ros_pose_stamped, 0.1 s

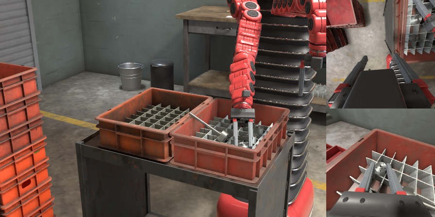R 831 125 872, 79 33 -52, 38 -92 0, 35. L 647 301 1017, 0 0 -100, 0 -100 0, 80. Camera 2069 532 1493, -81 -46 -36, -49 87 -2
right_pose: {position: {x: 0.8308, y: 0.1247, z: 0.8723}, orientation: {x: -0.855, y: -0.170, z: -0.480, w: 0.096}}
right_gripper: {position: 0.0348}
left_pose: {position: {x: 0.6467, y: 0.3010, z: 1.0167}, orientation: {x: 1.000, y: 0.000, z: -0.002, w: 0.000}}
left_gripper: {position: 0.0800}

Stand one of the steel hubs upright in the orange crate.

right_pose: {position: {x: 0.8333, y: 0.1250, z: 0.8985}, orientation: {x: -0.855, y: -0.168, z: -0.482, w: 0.096}}
right_gripper: {position: 0.0200}
left_pose: {position: {x: 0.6464, y: 0.3012, z: 1.0170}, orientation: {x: 1.000, y: 0.000, z: -0.001, w: 0.000}}
